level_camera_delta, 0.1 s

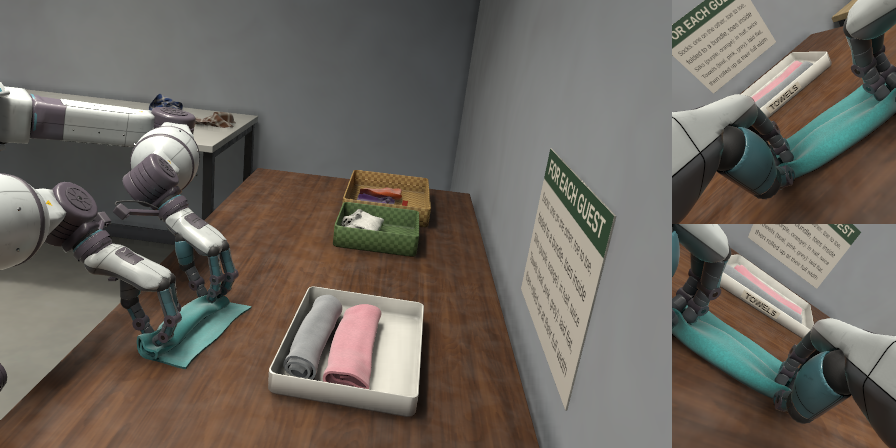R -265 569 971, 18 98 -6, 96 -19 -23, 5, tips 22 46 152, 30 72 154, 6 72 154. L -205 569 1143, 16 99 -5, -91 17 37, 4, tips 22 -46 152, 30 -70 154, 6 -70 153. Base. Camera 1402, 3 33 94, 100 -9 0

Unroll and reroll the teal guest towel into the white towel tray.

R504496498504501512495t500509497i500493498m500498499 L503495500503502511496t500490497i500506498m500503499 B500500500
